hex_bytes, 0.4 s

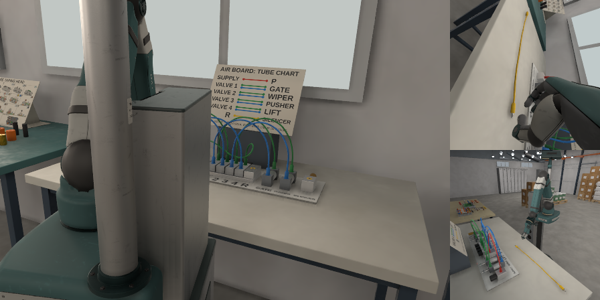R -177 431 1069, 48 83 28, -51 0 86, 10, tips 17 29 106, 18 65 108, 6 44 74. Base. Camera 502, 1 29 96, 100 -4 0

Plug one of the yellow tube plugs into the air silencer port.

7F77F6805800800800E57800800800800800800800800800C5479F5B7
